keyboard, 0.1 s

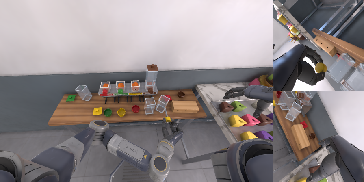R 470 367 231, 14 99 9, -53 0 85, 96, tips 15 -12 123, 21 106 124, 4 106 125, -13 107 122, -28 104 102. L 174 503 216, -2 10 100, -94 -34 1, 23, tips 14 -26 124, 24 -64 125, 6 -64 125, -10 -42 56, -22 -41 51. Base. Camera 1420, 0 76 65, 100 0 0

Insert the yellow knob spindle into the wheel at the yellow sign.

L> a19 r9 w8 x15
